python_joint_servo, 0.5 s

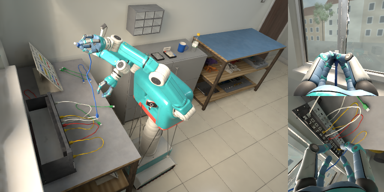R joints 113 52 -64 125 74 -96 -2, 448 -91 292, 72 6 -69, -13 99 -6, 36, tips 0 -24 123, 25 0 123, 0 25 123, -24 0 123. L joints 155 13 -110 42 58 -67 -144, 578 -28 687, 94 23 27, -3 -72 70, 4, tips 0 4 121, 6 0 122, 0 -14 122, -17 0 122. Torso joints 293. Base. Camera 876 798 1164, -50 -57 -66, -82 55 14
right.servo_j([1.969, 0.910, -1.115, 2.189, 1.300, -1.675, -0.032])
right.gripper.move(0.036)
right.move_thumb(0.000, -0.024, 0.123)
right.move_index(0.025, 0.000, 0.123)
right.move_middle(0.000, 0.025, 0.123)
right.move_ring(-0.024, 0.000, 0.123)
left.servo_j([2.709, 0.233, -1.925, 0.731, 1.018, -1.171, -2.511])
left.gripper.move(0.004)
left.move_thumb(0.000, 0.004, 0.121)
left.move_index(0.006, 0.000, 0.122)
left.move_middle(0.000, -0.014, 0.122)
left.move_ring(-0.017, 0.000, 0.122)
torso.move(0.293)
base.move(0.000, 0.000, 0.000)

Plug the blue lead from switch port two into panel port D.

right.servo_j([1.878, 0.789, -1.046, 2.126, 1.221, -1.659, 0.675])
right.move_index(0.024, 0.000, 0.124)
right.move_middle(0.000, 0.024, 0.122)
right.move_ring(-0.025, 0.000, 0.123)
left.servo_j([2.709, 0.234, -1.925, 0.733, 1.018, -1.171, -2.510])
left.gripper.move(0.000)
left.move_thumb(0.000, -0.019, 0.102)
left.move_index(-0.029, 0.000, 0.089)
left.move_middle(-0.003, 0.020, 0.094)
left.move_ring(0.019, 0.003, 0.093)
